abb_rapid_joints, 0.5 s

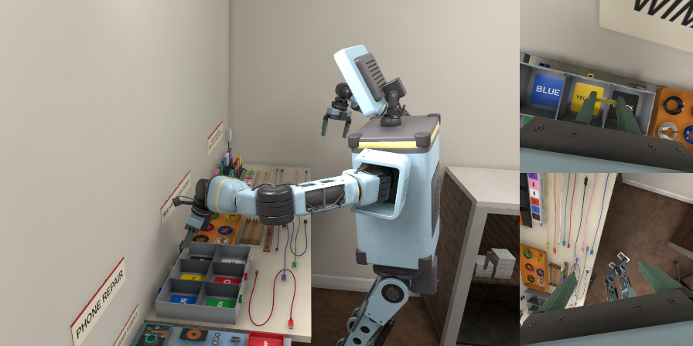R joints 92 84 -55 113 -75 106 -107, 346 -432 341, 9 15 -98, -63 -76 -17, 110. L joints 99 59 -101 86 -107 65 -126, 563 441 140, 35 13 -93, 36 -93 0, 35. Torso joints 508. Base. Camera -210 1465 872, 42 -84 -35, -89 -45 3
T_ROB_R: MoveAbsJ [92.1,83.6,-55.0,112.8,-74.8,106.4,-107.3], vmax, fine, tool0;
T_ROB_R: g_MoveTo 110.0;
T_ROB_L: MoveAbsJ [99.4,59.3,-100.9,86.3,-107.3,64.6,-126.2], vmax, fine, tool0;
T_ROB_L: g_MoveTo 34.7;
Set_torso [508.1];
Set_base [0.0,0.0,0.0];

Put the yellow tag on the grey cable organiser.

T_ROB_R: MoveAbsJ [92.1,83.7,-55.0,112.8,-74.8,106.4,-107.4], vmax, fine, tool0;
T_ROB_L: MoveAbsJ [94.9,57.2,-99.9,71.8,-103.0,58.4,-138.4], vmax, fine, tool0;
T_ROB_L: g_MoveTo 24.7;
Set_base [0.0,0.1,0.0];
